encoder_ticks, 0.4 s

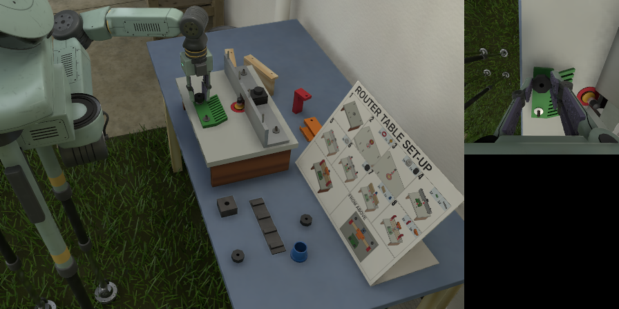R joints -93 108 74 117 67 96 -122, 577 205 168, 1 0 -100, 100 8 1, 31. Torso joints 586. Base. Camera 344 -894 1030, 21 67 -71, 96 -29 1
994,3275,2886,3375,2811,3136,655,31,586,0,0,2048

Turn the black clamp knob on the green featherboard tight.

1009,3226,2859,3376,2839,3186,1234,26,586,0,0,2048
